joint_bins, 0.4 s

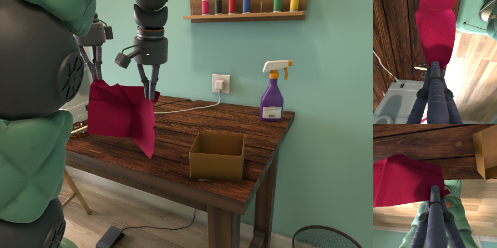R joints -22 11 15 93 -13 63 1, 487 -44 201, 6 16 -98, 45 -89 -12, 3. L joints -16 14 2 95 -20 74 -35, 491 149 237, 2 -1 -100, -84 -54 -1, 4. Torso joints 32. Camera -68 -478 402, 79 47 -38, 49 -87 -5

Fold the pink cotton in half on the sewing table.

120 128 124 125 114 152 130 0 129 120 131 140 127 124 88 0 128
